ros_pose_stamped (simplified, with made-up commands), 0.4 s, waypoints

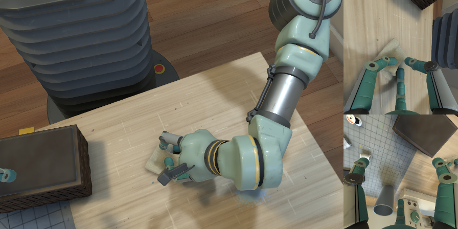R 593 -145 229, 0 0 -100, 0 100 0, 142, tips 0 -82 147, 71 41 147, -71 41 147. L 466 137 20, -46 -45 -77, -55 -54 64, 21, tips 0 19 147, 17 -9 146, -16 -9 147. Camera 705 99 691, -43 8 -90, 22 97 -2
right_pose: {position: {x: 0.5928, y: -0.1451, z: 0.2290}, orientation: {x: -0.001, y: 1.000, z: -0.001, w: 0.000}}
right_gripper: {position: 0.1421}
right_thumb: {thumb_x: 0.0000, thumb_y: -0.0818, thumb_z: 0.1467}
right_index: {index_x: 0.0707, index_y: 0.0408, index_z: 0.1467}
right_middle: {middle_x: -0.0707, middle_y: 0.0408, middle_z: 0.1467}
left_pose: {position: {x: 0.4661, y: 0.1374, z: 0.0196}, orientation: {x: 0.867, y: -0.363, z: -0.133, w: 0.316}}
left_gripper: {position: 0.0214}
left_thumb: {thumb_x: 0.0000, thumb_y: 0.0186, thumb_z: 0.1465}
left_index: {index_x: 0.0166, index_y: -0.0095, index_z: 0.1463}
left_middle: {middle_x: -0.0160, middle_y: -0.0090, middle_z: 0.1465}

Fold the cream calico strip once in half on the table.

right_pose: {position: {x: 0.5930, y: -0.1446, z: 0.2295}, orientation: {x: -0.001, y: 1.000, z: -0.001, w: 0.001}}
left_pose: {position: {x: 0.4636, y: 0.1370, z: 0.0366}, orientation: {x: 0.867, y: -0.363, z: -0.133, w: 0.316}}
left_gripper: {position: 0.0288}
left_thumb: {thumb_x: 0.0000, thumb_y: 0.0221, thumb_z: 0.1465}
left_index: {index_x: 0.0196, index_y: -0.0115, index_z: 0.1463}
left_middle: {middle_x: -0.0189, middle_y: -0.0107, middle_z: 0.1465}
